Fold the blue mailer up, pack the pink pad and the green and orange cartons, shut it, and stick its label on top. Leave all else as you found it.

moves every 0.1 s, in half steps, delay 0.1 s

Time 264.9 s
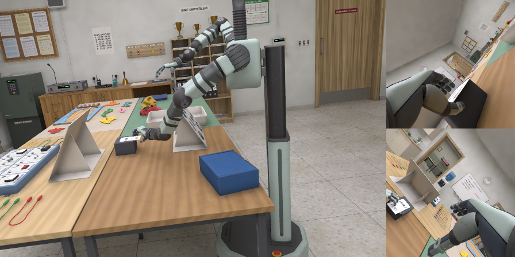C516 R455546716459591492411458484081t513489603i518589604m503589606r489590602e550477754 L412620664443567548551574456036t512485604i518437605m503436605r490436602e486560597

Lt500495500i500505500
Lt500496500i500505500m500505500r500504500
Lt500496500i500505500m500505500r500504500
Lt500496500i500506500m500505500r500504500
Lt500496500i500506500m500505500r500504500
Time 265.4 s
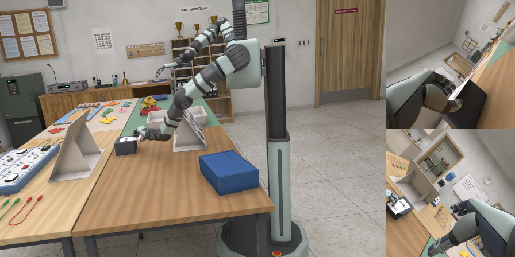C516 R455547716459591492411458484081t513489603i518589604m503589606r489590602e550477754 L412620664443567548551574457022t513478605i518445606m503444605r490442602e486561597

Lt500496500i500506500m500505500r500504500
Lt500496500i500506500m500505500r500504500
L504494497t500495500i500506500m500505500r500504500
L504482497t500495500i500506500m500505500r500504500
L502470496t500495500i500506500m500505500r500504500
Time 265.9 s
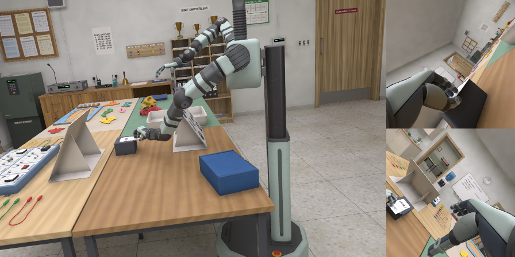C516 R455547716459591492411458484081t513489603i518589604m503589606r489590602e550477754 L412619664443567548551574457008t513472605i518453606m503451605r490448602e486560597

L502464496t500495500m500505500r500504500e483472482
L504458497t500495500m500505500r500504500e480466478
L503440499t500495500r500504500
L501426498t500497499i500501500m500501500r500506500
L502422496t501492497i499503499m500502499
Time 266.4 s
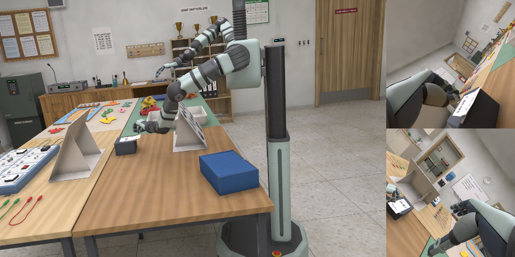C516 R455547716459591492411458484081t513489603i518589604m503589606r489590602e550478754 L413607664443567548551574457000t512467605i518459605m503458605r490454602e481550591

L502424496
L499422497t501490497i499505498m500503499
L501434498m500502499
L503462499t501492497
Lt501497499i500503499m500500499
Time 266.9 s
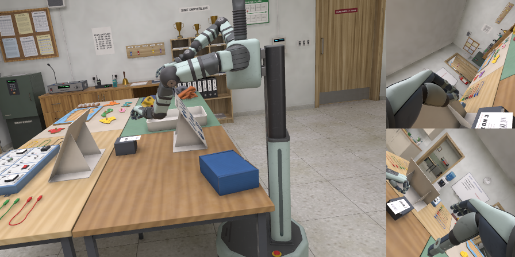C516 R455546716459591492411458484081t513489603i518589604m503589606r489590602e550477754 L413589664443567548551575457000t512464604i517458606m503459605r490458602e476532585

hold
Lm500501500
Lm500501500
L504500497i500503499
L509514491t500501499i500499500m500497500r499496501
L517534482t500511500i500489501m500491500r499489501
L521546477t500519500i501481500m499482500r500480501e509542491
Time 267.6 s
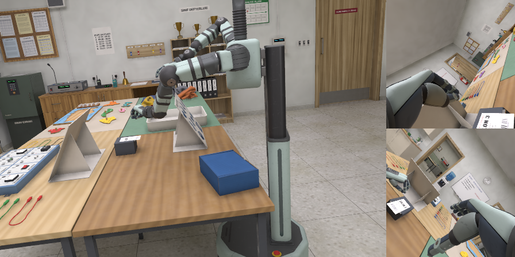C516 R455547716459591492411458484081t513489603i518589604m503589606r489590602e550477754 L413590663443567548551575457000t512465604i518457606m503458605r490458602e476532584

L524548477t501518501i500483500m500485500r500484500e510542494
L521548477500500500500i500487499m500486500r501491499e511538497
L519550481r500494499
L515550485t500502500
L512552490
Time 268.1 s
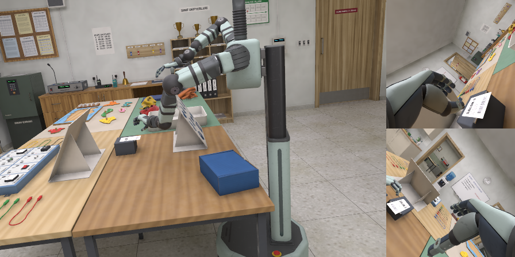C516 R455547716459591492411458484081t513489603i518589604m503589606r489590602e550478754 L418603658443567548551574457034t513484605i518437605m503438605r490439602e478542583

L509554496
L505554498
L495546504
L487536511
L481520519
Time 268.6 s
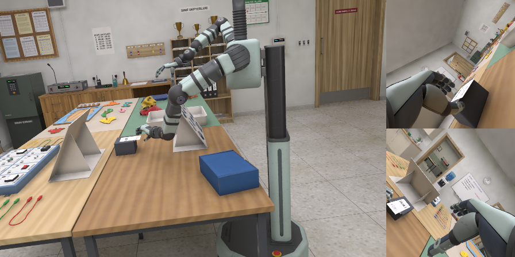C516 R455546716459591492411458484081t513489603i518589604m503589606r489590602e550478754 L419617657443567548551574456036t513485605i518436605m503436605r489436602e483555588

L474508523
L472500523
L473498524
L483496516
hold
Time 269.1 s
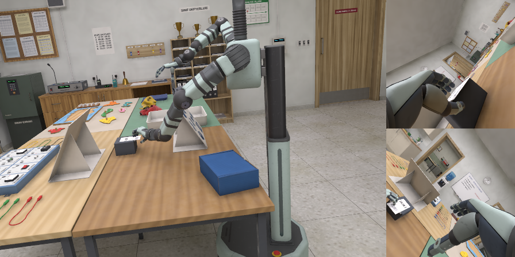C516 R455547716459591492411458484081t513489603i518589604m503589606r489590602e550478754 L412620662444567548551574457036t513485605i518436605m503436605r489436602e487561597

hold
Lt500498500i500501500m500501500r500501500
Lt500494500i500505500m500504500r500505500
Lt500494500
Lt500494500i500505500m500504500r500505500
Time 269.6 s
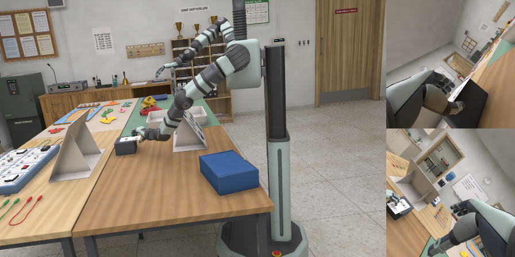C516 R455546716459591492411458484081t513489603i518589604m503589606r489590602e550478754 L411620664444567548551574457033t513483605i518437605m503438605r489437602e487562598

Lt500495500i500505500m500504500r500505500
Lt500495500i500505500m500504500r500505500
Lt500496500i500505500m500504500r500505500
Lt500495500i500505500m500505500r500505500
Lt500495500i500505500m500504500r500505500
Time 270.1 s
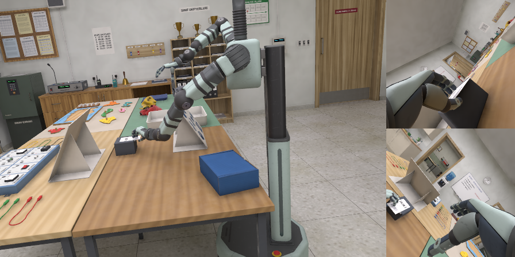C516 R455547716459591492411458484081t513489603i518589604m503589606r489590602e550478754 L411620664443567548551574457018t513475605i518445605m503444605r489445602e487562598

Lt500495500i500505500m500505500r500505500
Lt500495500i500506500m500505500r500505500
Lt499495500i500506500m500505500r500505500
Lt499495500i500506500m500505500r500505500
Lt500499499i500501499m500503500r500501500
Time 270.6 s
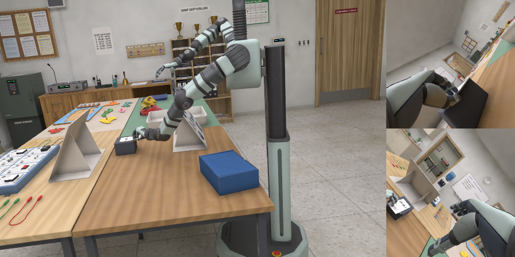C516 R455547716459591492411458484081t513489603i518589604m503589606r489590602e550478754 L411620664443567548551574457005t513469605i518453606m503451605r489452602e487562598

L501500498500502500500t501494498i499504498m501501499r500502499
Lt501490496i499506497m501501498r500503499
L503500499500500500500r500502499
Lm500502499
Lt501494498r501503499
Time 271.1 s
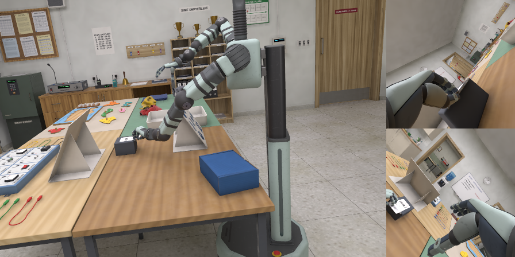C516 R455546716458591492411458484081t513489603i518589604m503589606r489590602e550478754 L411620664443567548551574456000t513466604i518454606m504452604r489453603e487562598

hold
hold
L504488497
L504476497
L504468497
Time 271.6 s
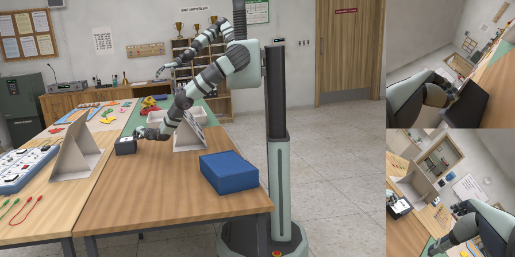C516 R455547716459591492411458484081t513489603i518589604m503589606r489590602e550478754 L411619664443567548551574456000t513465604i518454605m503453604r490454602e487561597

L504460497
L504444497
L502428496t501497499
L501422498t500498500i500503499m500499501e476430469
L501422498e480436469
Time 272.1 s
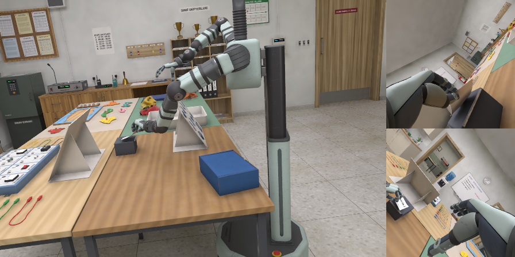C516 R455546716458591492411458484081t513489603i518589604m503589606r489590602e550478754 L411607664443567548551574457000t513465604i517455605m504454604r490455602e479548592

L501420498e484436471
L501426498t500496499i500504499m500501500
L501452498
hold
hold
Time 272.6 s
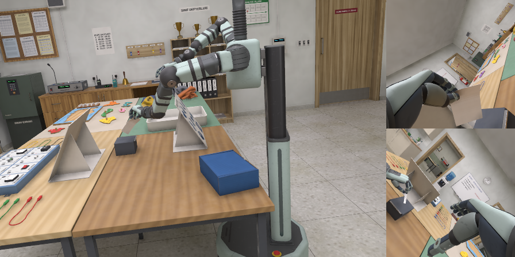C516 R455546716459591492411458484081t513489603i518589604m503589606r489590602e550478754 L411589664443567548551575457000t513465604i518455605m504453605r490456602e476532585

hold
L503498499
hold
B495504503
B487510507
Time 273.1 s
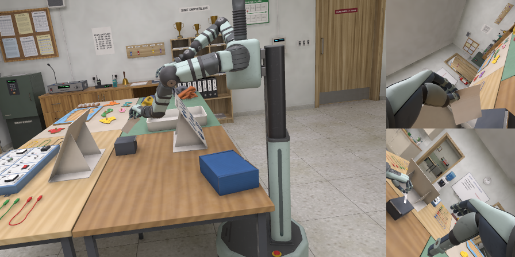C516 R455547716459591492411458484081t513489603i518589604m503589606r489590602e550478754 L411589664443567548551574457000t513465604i518456605m504454605r490456602e476532585

B477517513
B468523518
B459529523
B453533526
B449536528
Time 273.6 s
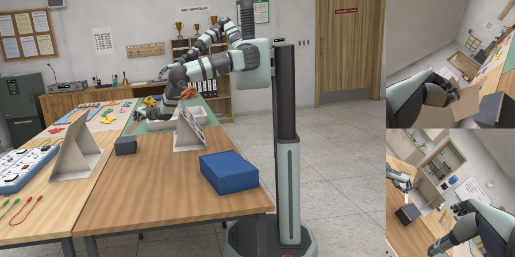C516 R462547698459591490412458479081t513489603i518589604m503589606r489590602e556477741 L421589644441567545553574459000t513465604i518456605m504454605r490456602e490532568

B446538530
B444539531
B444539531
B447537530
B452534527
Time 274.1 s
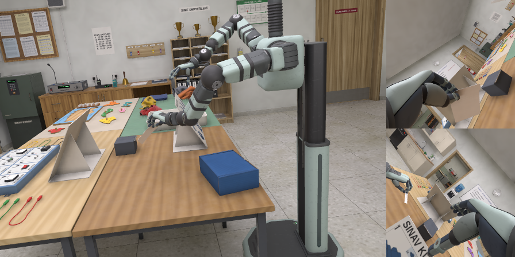C516 R482547662460591486415458470081t513489603i518589604m503589606r489590602e570478715 L447589604436567539557574465000t513465604i518456605m504454605r490456602e524532536

Lt501495499 B459530523
B466525519
L495502504498500499500 B474518515
B483512510
L500498504t501495498i499505498m500501499
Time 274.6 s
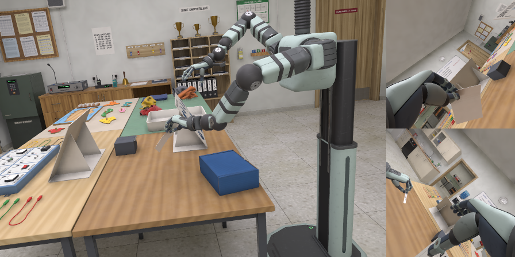C516 R499546636461591483417458463081t513489603i518589604m503589606r489590602e582478697 L469589575434567534560574470000t513465605i518455605m503454605r490456602e550532515

hold
hold
hold
hold
hold
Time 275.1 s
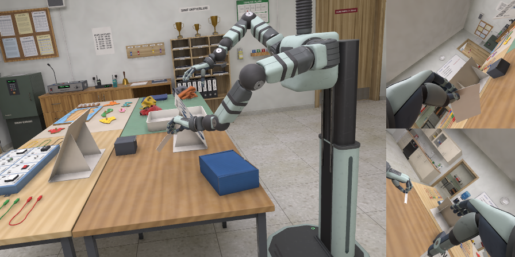C516 R499547635462591482417458462081t513489603i518589604m503589606r489590602e583478695 L470589574434567533560574470000t513465604i518456605m503454604r490456602e553532513

hold
hold
hold
hold
hold
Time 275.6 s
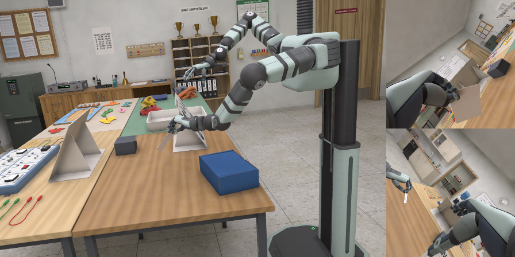C516 R500546635462591482418458462081t513489603i518589604m503589606r489590602e583478695 L470589574433567533560574470000t513465604i518456605m503454604r490456602e553532513

R514526469507488495500 L534494487
R523554440512474490500 L566490474500502500500
R526570426514468487500 L579492467
R526570426514468487500 L576494468500502500500t500494498m500501500
R525570427514468487500 L577494471501504498500t500493497i500505498
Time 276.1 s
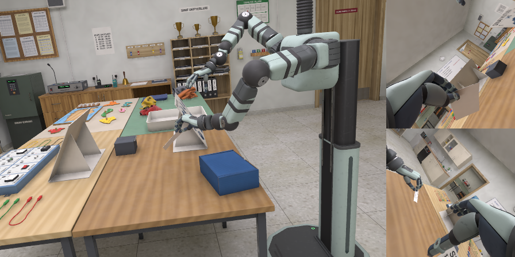C516 R504556625470594484422466448081t513489603i518589604m503590606r489590602e575478690 L481587570434567533560574469000t513465604i518456605m503454604r490456602e555528507

R527568428514468487500 L578492474t501492497i500506498e524496456
R527568428514468487500 L578496474500504500500e524502459
R527568428514470487500 L578500474m500502500
R526568430514470487500 L576502473
R526568430514468487500 L578506474500502500500e534522457
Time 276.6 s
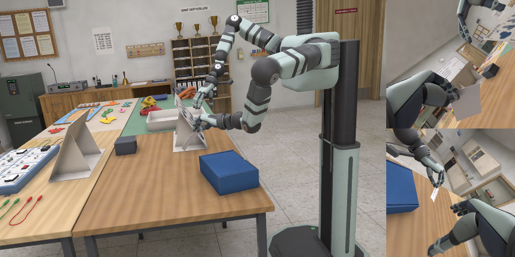C516 R510575607486598490437483424081t513489603i518589604m503590606r489590602e558481673 L501587563435567535559574468000t513465604i518456605m503454605r490456602e560527496

R525570427513468489500 L577506475500504500500e546528448
R527570428513470489500 L577508475501504498500e557534444
R527568428514470487500 L577506475503504499500t500495499i499504499m500501499e568534441
R526562435513472489500 L572506475502504501500e559526454
R517540459508482493500 L547502484e533512477
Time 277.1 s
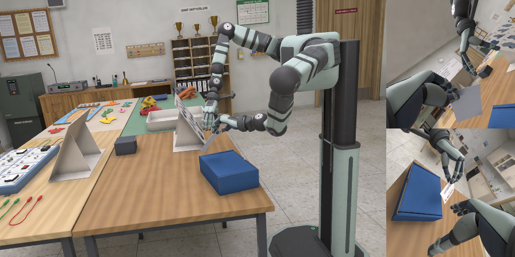C516 R517594588499600501460500408081t513489603i518589604m503590606r489590602e546491651 L520589556436567537559574467000t513465604i518456605m503455605r490456602e573535483

R507514488 Le510504494
L503500506
hold
hold
hold
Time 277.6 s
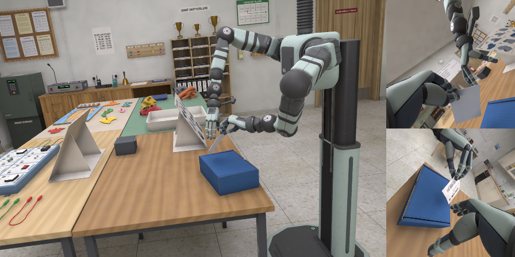C516 R519599583502600505468505405081t513489603i518589604m503590606r489590602e544495644 L526589554436567538558574466000t513465605i518456606m503455605r490456602e578536479

L503500499
hold
hold
hold
L502522501e504518502
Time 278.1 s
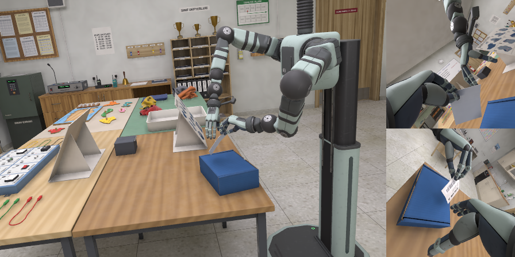C516 R519599582502600505468505405081t513489603i518589604m503590606r489590602e544495644 L526590554436567538558574466000t513465605i518456606m503455605r490456602e578537479

L502542496500502500500e510532503
L514548494e512536502
R501500498 L526542494e519536499
R501504489 L536542497e526540498
R504508480 L536542497e530542498
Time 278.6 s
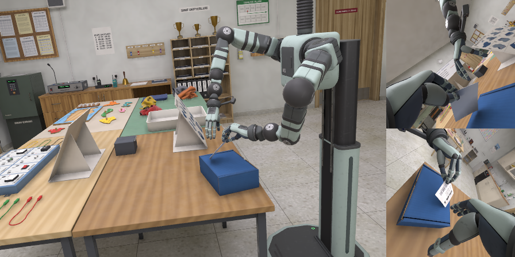C516 R519599582502600505468505405081t513489603i518589604m503590606r489590602e544495644 L528599552437567539557574466000t513465605i518456606m503455605r490456602e581544480

R510514464 L532546495e530540500
R516518454 L529548497e528542503
R521520452 L522544498e524536506
R522524455 L516540500e515530510
R522526459 L511532501e505522512
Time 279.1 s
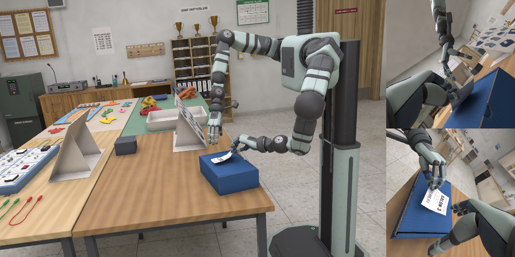C516 R521603573502600505468505405081t513489603i518589604m503590606r489590602e543500636 L536611551436567539557574466000t513465605i518456606m503455605r490456602e589555480

R519528465 L508524502
R518536471 L504512502
R515540476
R509538487
R504532497 Lt500494498i500505498
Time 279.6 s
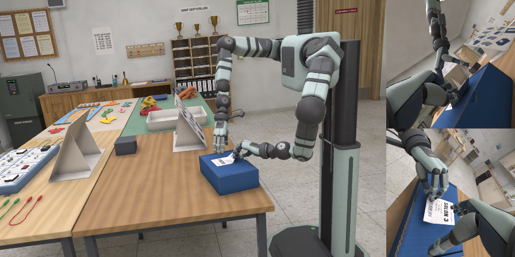C516 R526612563502600505468505405081t513489603i518589604m503590606r489590602e542508627 L537617551436567539557574466000t513465605i518456606m503455605r490456602e590558482

R501528503 Li500506498
R501526503 Lt500493497
R502514501 Li499506498
Lt500492497m500502500
R503506504 Lt500494499i499504499m500501500
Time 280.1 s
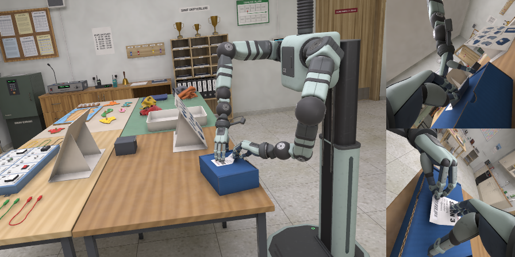C516 R526618562501600504468504405081t513489603i518589604m503589605r489590602e542514626 L537617551436567538558574466000t513465605i518457606m503455605r490456602e590558482

Rm500502500
Lt500494498
hold
hold
Rm500503500
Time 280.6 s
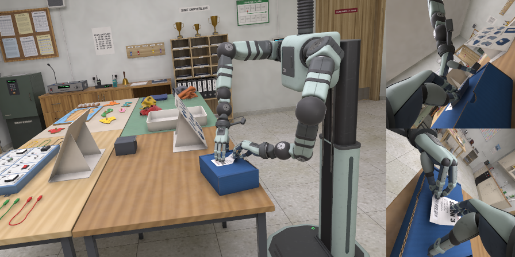C516 R526619562501600504468504405081t513489603i518589604m503589605r489590602e542514626 L537617551437567538557574466000t513466605i518457606m503455605r490456602e590558482

L499500502
hold
L498500504
Rm500503500
hold
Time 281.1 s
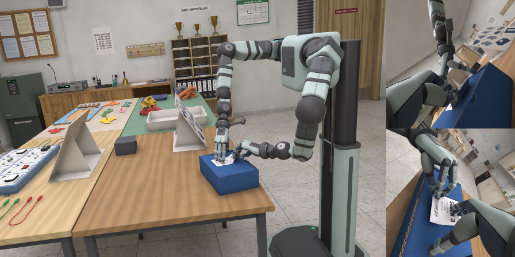C516 R526619562501600504468504405081t513489603i518589604m503589605r489590602e542514626 L537617551436567538558574466000t513466605i518457606m503455605r490456602e589558482

Rm501504500 L499500502t500492497i500505498
L499496502t500496499i500502499
L499490502t500500501i500499500m500501500
L499490502t500501500m500499500r500499500
Rm500504500
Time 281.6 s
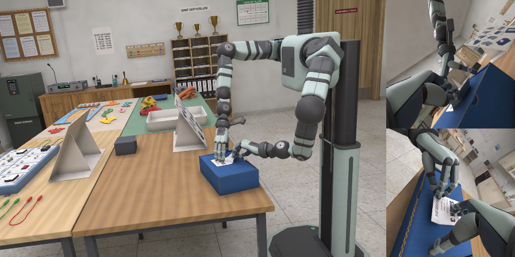C516 R525619563501600503468504405081t513489603i518589604m504589605r489590602e542514626 L537616551437567538558574466000t512467605i518457606m503455605r490456602e589558482

Lt501501499i500499501m500498500r500498500
L504498502i500498500m500498500r500498500
L510496498t501504499i500495500m500495500r500495500
Rm500505500 L521496491t501508499i500488500m500492500r500491500e525500486
L532498483t501511498i500487500m500489500r500491500e535498480
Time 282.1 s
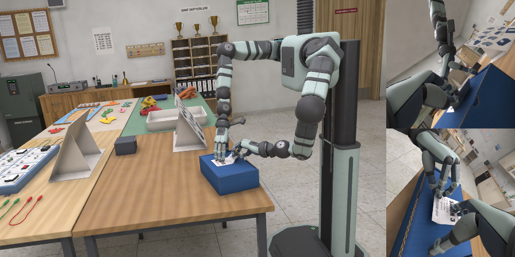C516 R526619562501600503468503405081t513489603i518589604m504591605r489590602e542514626 L537615551436567538557574466006t512472605i518456606m503451605r490452602e589558481

Rm498501501 L535496480t501513498i500487499m500488500r500490500e530496482
Rm498498501 L541488479t501515498i500488499m500488500r500489501e527488480
Rm497496501 L547476475t502517498i500488499m500488500r500488501e541478470
Rm497494501 L554460472t502518498i500488499m500488500r500487500e555464461
Rm497493502 L558448468t502518498i500488500m500488500r500487500
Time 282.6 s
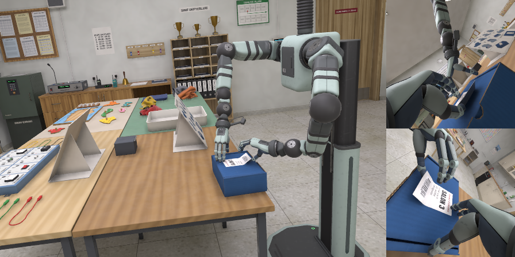C516 R526619562501600503468503405081t513489603i518589604m505595604r489590602e542514626 L547612545436567539557574466044t514491603i518436605m503433605r490435603e598555476

Rm497493502 L562442465t501516498i500491500m500491500r500490500
Rm499495501 L562440465t500507500m500496500
Rm501499500 L545454476t499494502
Rm501501499 L521476491t499490503m500501500
Lt499492502
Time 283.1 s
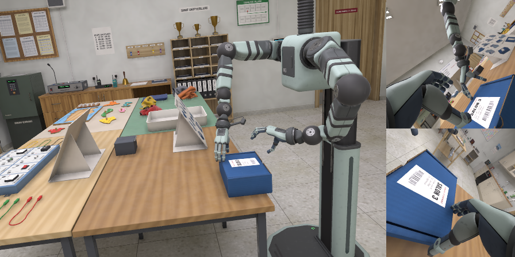C516 R526619562501600504468504405081t513489603i518589604m502588606r489590602e542514626 L560599537436567538558574466067t513503603i518425605m503424605r490424603e613542466

Rm501501499
L502500501
R499488506 L504512514497506496500t500503500i500496500m500497500r500497500
R493466512 L507536538491518491500t500506500i500493500m500493500r500493500
R488452514 L505556550490522488500t500510500i500490500m500490500r500490500
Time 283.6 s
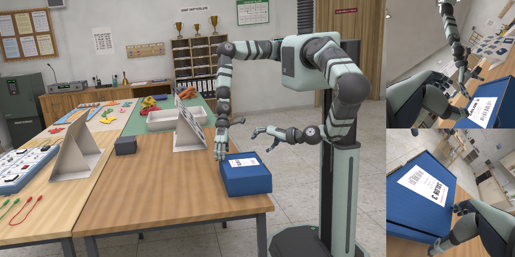C516 R525618563502600505468505405081t513489603i518589604m504590605r489590602e542513626 L561601538439569540558573463063t513499604i518423605m503423605r490422603e613541466

R486456513 L501566544492516489500t500511499i500489499m500489500r500491500
R487468511m500500501 L500568530497508494500r500493499
R486476509 L495566518498504499500
R490482506 L488550510
L479526505r500499500
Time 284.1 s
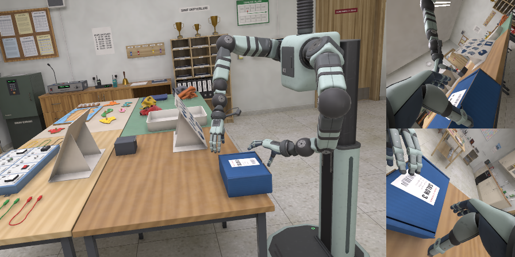C516 R521609566502600505468505405081t513489603i518589604m504590605r489590602e542505629 L560619547448574542557567453081t513510603i518412604m503411605r490411602e603551472

R496496503 L470508500e492502502
R491498504 L463500501
R486498506 L460498499
R486500506 L457498500
R486500506 L457498500t498498501
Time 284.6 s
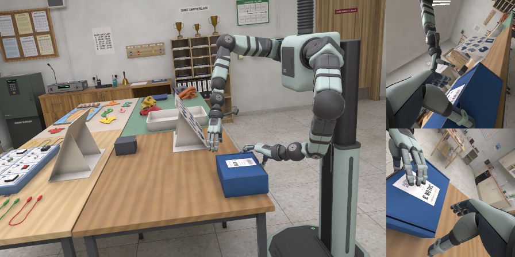C516 R519608566502600505468505405081t513489603i518589604m504590606r489590602e542505630 L551620546448574542558567453081t514512603i518412605m503411605r490410602e600553474

R486500504 L457500500
R486500504 L458500498t498497501
R486500504 L459500501t498497501
R498494499500508500500e499502502 L474492502t498497501
R522488489500524500500e502492496 L499478502t497497501
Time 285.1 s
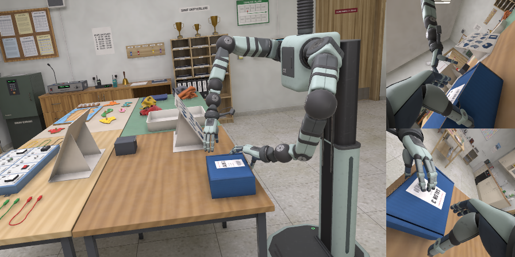C516 R515608567502600505467505406081t513489603i518589604m504590606r489590602e542506630 L540620546448574542558567453081t513511603i518412605m503411605r490410602e595552476

R535486480500532500500 L514462494497498496500
R536488476500528500500 L513450484494496490500t499498500
R526496477500520500500 L502442471490492481500t501501500
R512506482 L489440462485490474500e553422460
R503510486 L479450459482488470500e551428468
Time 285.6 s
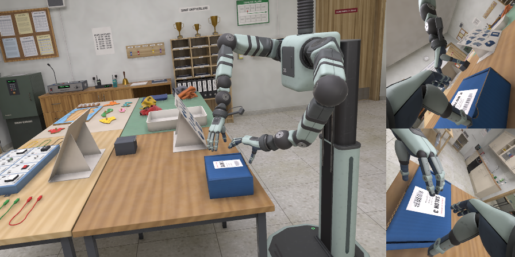C516 R522606561503600504448505415081t513489603i518589604m504590606r489590602e543504627 L540609541454581536566558453081t512509604i518412605m503411605r490410602e599541470

R501510489 L474468459482488470500t501501500
R505510491 L471490462482488470500
R504508493 L468510462480486469500
R503508495 L464520465480486469500
R502508496 L462524466479486471500
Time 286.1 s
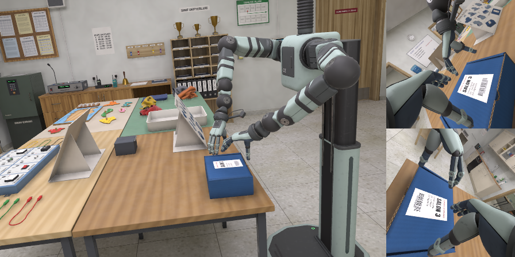C516 R522609558503600504447505415081t513489603i518589604m504590606r489590602e543507623 L533606529475596516584529455081t513511603i518412605m503411605r490410602e605528465

R504508497 L464528465481488472500
R505508496 L467530469483488473500
R505510496 L477530476486490479500
R504510497 L488528489490494488500
R503508499 L499530497
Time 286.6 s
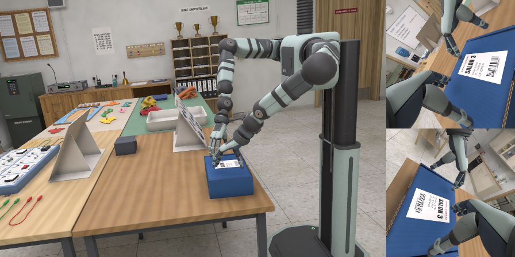C516 R522612556503600504447506415081t513489603i518589604m504590606r489590602e543509622 L525614521497600501593503463081t513511603i518412605m503411605r490410602e591525470

R503508499 L504530502
R503506499 L504524502
hold
hold
R501500503
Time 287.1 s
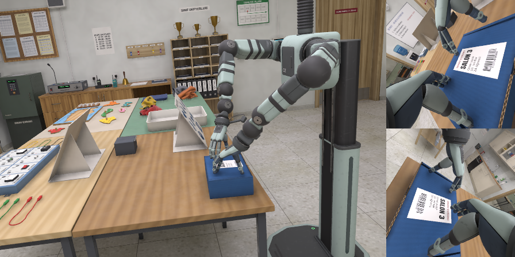C516 R522614556503600504448505415081t513489603i518589604m504590606r489590602e543511621 L525619520497600500593503463081t513511603i518412605m503411605r490410602e588527471

Lm500499501
hold
Lm500498501
hold
hold
R500498504 Lm500497500
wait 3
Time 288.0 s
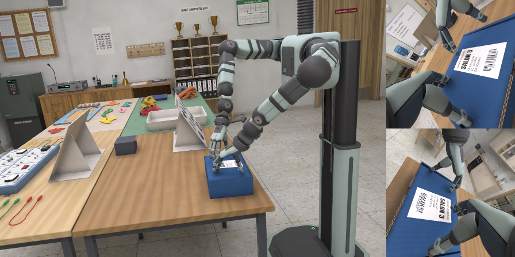C516 R522614556503600504447505415081t513489603i518589604m504590606r489590602e543511621 L525619520497600500593503463081t513510603i518412605m503411606r490410602e588527471

R509510505501502503500 L502506501
R514520508501504503500 L502508501m501496499
R512526507500504500500 L504510502
R506522506
R516512504
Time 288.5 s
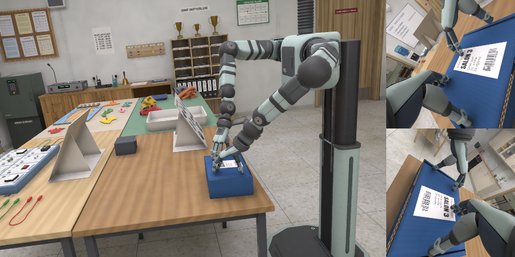C516 R524617557502600505446505416081t513489603i518589604m504590606r489590602e543513620 L525619520496600500593504463081t513510603i518412605m504411605r490410602e588527471

R530504503
R542502502m500499500 L504506502
R546502504 Lm500496501
R546502504m501498500
R544500503m501498500
